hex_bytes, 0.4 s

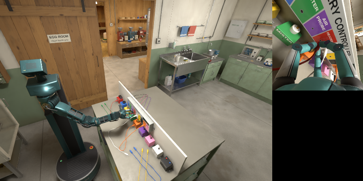R -18 921 938, 82 35 45, 57 -47 -68, 7, tips 0 -11 151, 12 7 151, -10 6 151. Base. Camera 1943, 2 56 83, 100 -3 0

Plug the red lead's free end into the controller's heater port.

82380E86C80C7E67FBE4E8008008007EA7F47EC8127FD7EF800800800
